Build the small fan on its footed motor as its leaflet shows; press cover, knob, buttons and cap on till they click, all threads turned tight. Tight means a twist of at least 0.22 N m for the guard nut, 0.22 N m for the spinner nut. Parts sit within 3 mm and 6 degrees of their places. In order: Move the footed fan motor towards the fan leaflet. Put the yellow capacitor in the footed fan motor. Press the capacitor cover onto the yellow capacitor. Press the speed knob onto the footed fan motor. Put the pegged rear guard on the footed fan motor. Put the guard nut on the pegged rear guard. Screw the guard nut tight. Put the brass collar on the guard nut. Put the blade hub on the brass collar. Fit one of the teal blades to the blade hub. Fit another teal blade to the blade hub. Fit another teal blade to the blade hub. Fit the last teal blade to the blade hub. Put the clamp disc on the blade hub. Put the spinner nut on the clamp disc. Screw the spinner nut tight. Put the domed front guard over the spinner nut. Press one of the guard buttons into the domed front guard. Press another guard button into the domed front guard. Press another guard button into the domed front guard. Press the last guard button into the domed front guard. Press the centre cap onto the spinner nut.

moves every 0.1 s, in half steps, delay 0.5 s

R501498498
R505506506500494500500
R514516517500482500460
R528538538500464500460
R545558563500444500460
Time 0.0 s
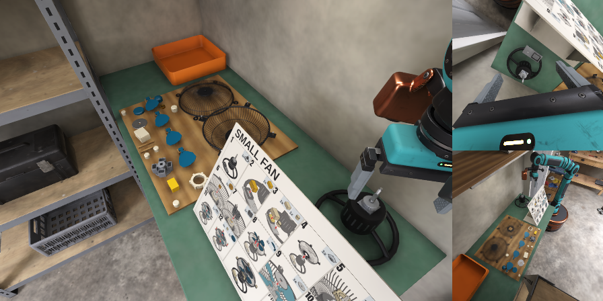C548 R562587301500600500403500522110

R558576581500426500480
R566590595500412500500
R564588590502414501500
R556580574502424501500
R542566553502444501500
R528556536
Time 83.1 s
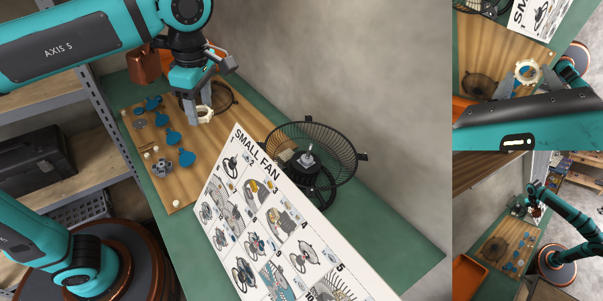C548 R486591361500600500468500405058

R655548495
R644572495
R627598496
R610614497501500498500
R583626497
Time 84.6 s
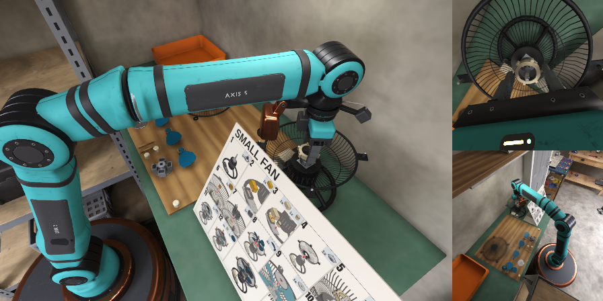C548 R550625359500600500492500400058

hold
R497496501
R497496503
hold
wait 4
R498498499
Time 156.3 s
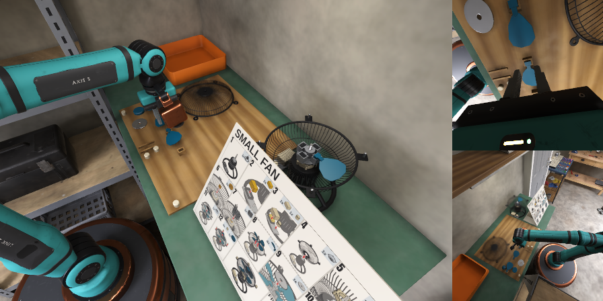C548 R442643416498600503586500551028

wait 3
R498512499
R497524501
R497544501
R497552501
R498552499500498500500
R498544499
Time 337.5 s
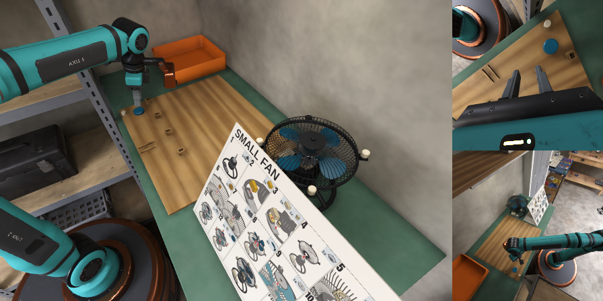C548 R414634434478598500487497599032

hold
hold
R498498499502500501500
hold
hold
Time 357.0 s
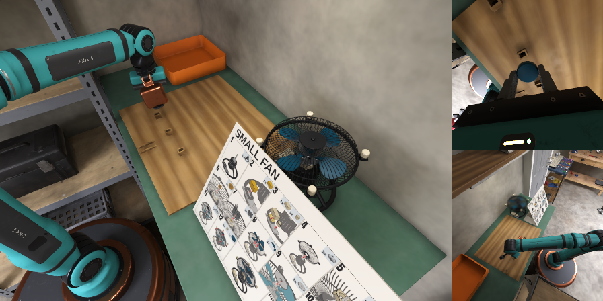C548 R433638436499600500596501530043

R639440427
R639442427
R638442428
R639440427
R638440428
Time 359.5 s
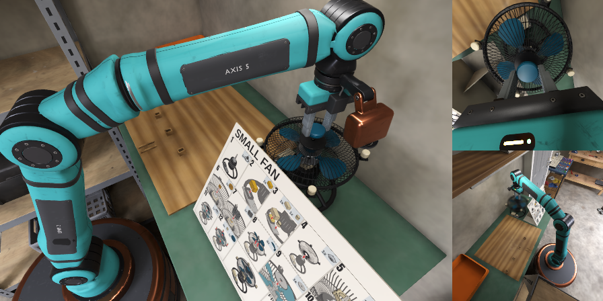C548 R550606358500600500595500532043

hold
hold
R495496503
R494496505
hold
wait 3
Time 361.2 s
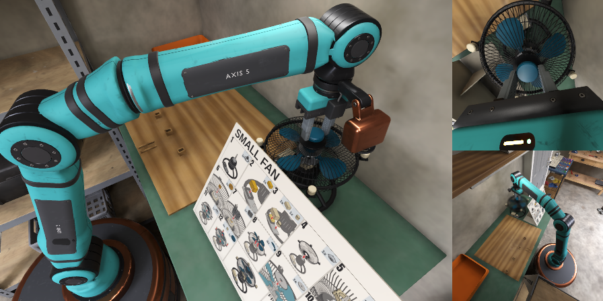C548 R550609359500600500595500531043

hold
hold
R497504501
R497510501
R497514501
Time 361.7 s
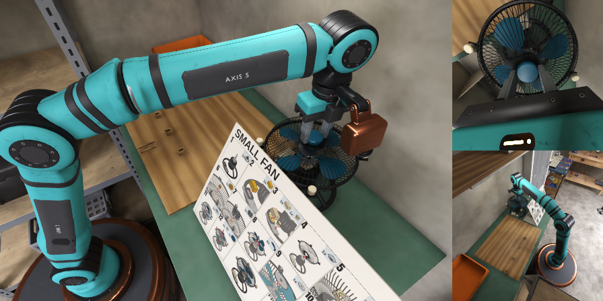C548 R550611359500600500595500531043

R497516501
R497516501
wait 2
R498514499
R498506499
R498500499
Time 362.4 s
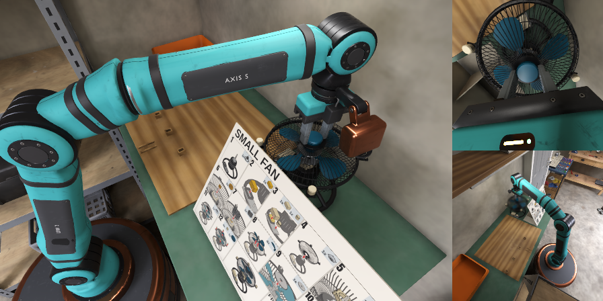C548 R550612359500600500595500531043

R497496501
R497494501
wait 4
R496494499500500500510
hold
hold
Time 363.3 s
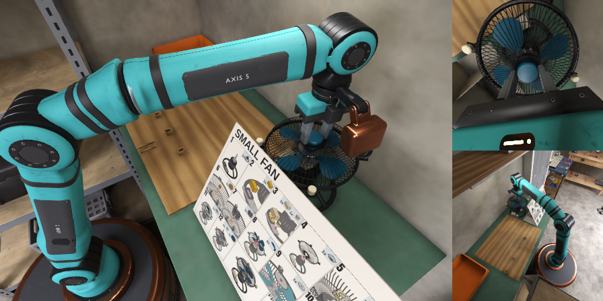C548 R550612359500600500595500531043

hold
R497498501
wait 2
R497482501
R495466503
R489440507
R481424515
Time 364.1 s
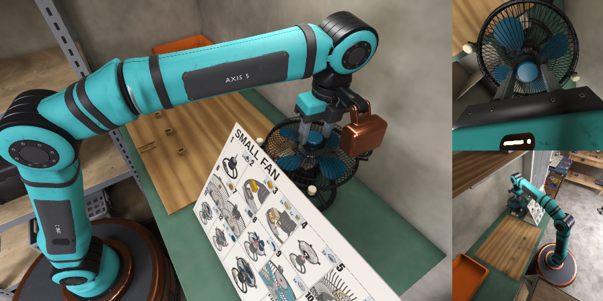C548 R550611359500600500595500531053

R462414534
R442416551
R429424564
R429432564
R441448553
R458462539
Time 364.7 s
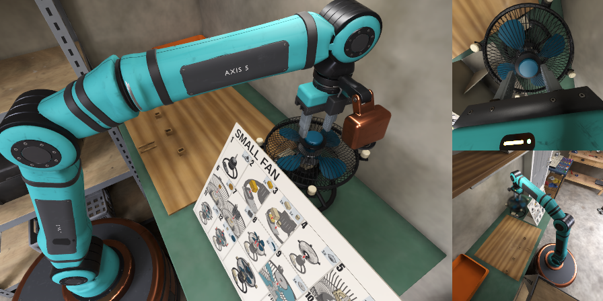C548 R550605360500600500595500531053

R474478523
R486488510
hold
hold
hold
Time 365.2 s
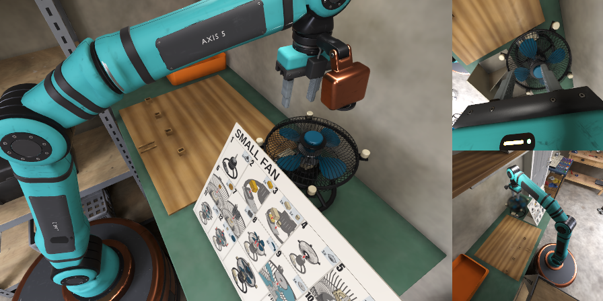C548 R538591370500600500595500531053

hold
hold
hold
hold
hold
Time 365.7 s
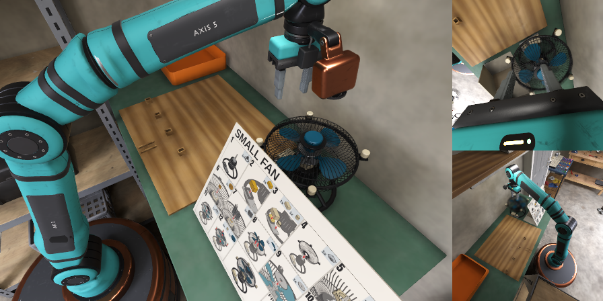C548 R535588373500600500595500531053

hold
hold
hold
hold
hold
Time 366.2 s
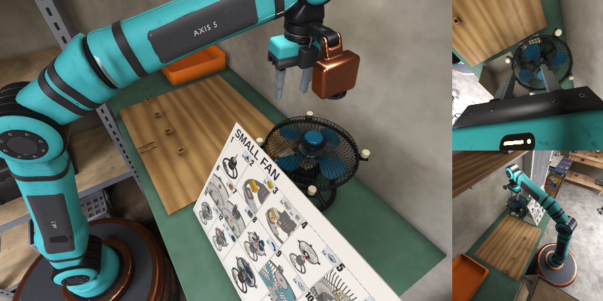C548 R535588373500600500595500531053

done
